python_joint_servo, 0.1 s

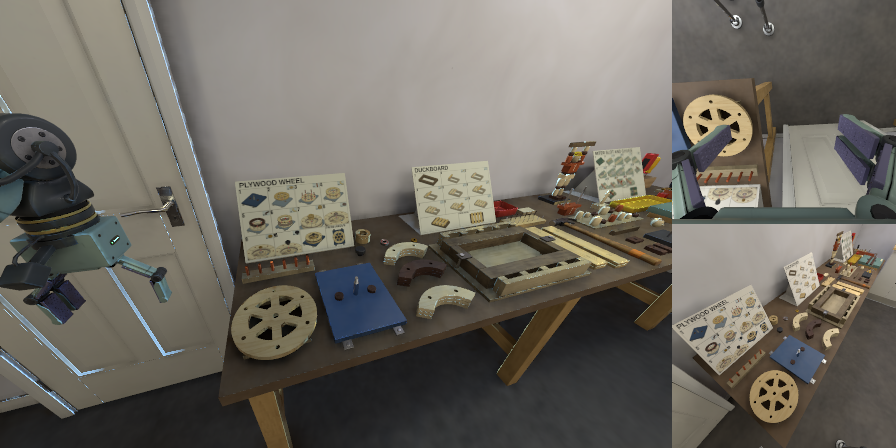R joints -91 107 60 99 -114 -115 -19, 565 267 241, 0 0 -100, 0 100 0, 120. Torso joints 579. Base. Camera 246 -20 534, 85 -19 -49, -21 -98 0
arm.servo_j([-1.588, 1.873, 1.043, 1.735, -1.995, -2.010, -0.325])
arm.gripper.move(0.120)
torso.move(0.579)
base.move(0.000, 0.000, 0.000)

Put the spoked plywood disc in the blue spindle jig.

arm.servo_j([-1.591, 1.873, 1.041, 1.736, -1.996, -2.011, -0.324])
base.move(0.039, -0.020, 0.034)
